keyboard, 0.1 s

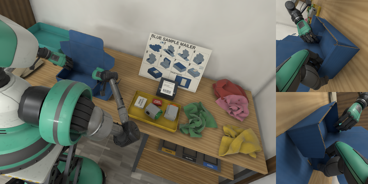R -131 814 803, 16 79 59, -96 -1 28, 0, tips 14 39 124, 22 56 126, 4 52 125, -13 50 122, -27 50 109. L -358 786 850, 20 85 49, -95 4 31, 27, tips 15 -26 124, 21 -68 125, 4 -68 125, -13 -69 122, -27 -71 109. Base. Camera 854, 10 75 66, 99 -14 0

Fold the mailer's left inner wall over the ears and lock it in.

R> a1 r9 s5 j1 z2 L> d5 r17 s5 k2 j1 z3
